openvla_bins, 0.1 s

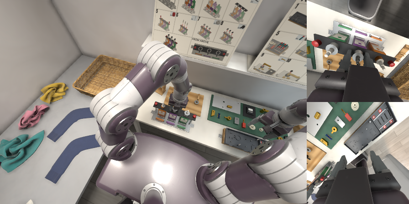R 524 140 618, 0 50 86, 59 70 -40, 74. L 132 43 750, 0 50 86, -97 -20 12, 40. Base. Camera 820, 0 -51 -86

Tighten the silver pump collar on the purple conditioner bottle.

128 128 128 128 128 128 200 128 128 128 128 104 89 108 128 128 128
